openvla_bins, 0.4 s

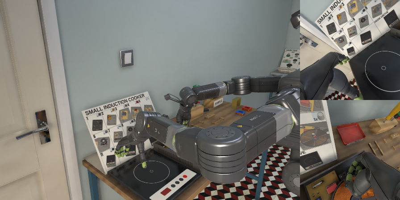R 147 169 1195, -20 98 1, 13 2 99, 0, tips 18 35 106, 19 54 108, 7 44 66, -10 42 59, -21 40 54. L -63 229 868, 2 95 32, 70 22 -68, 96, tips 15 12 123, 21 -106 124, 4 -106 125, -13 -107 122, -28 -104 102. Base. Camera 627, -2 -95 -32

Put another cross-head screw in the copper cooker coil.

127 128 127 128 128 128 1 128 128 128 128 128 128 128 128 128 128 128 128 128 128 128 128 128 128 128 128 128 255 128 128 128 128 128 128 128 128 128 128 128 128 128 128 128 128 128 128
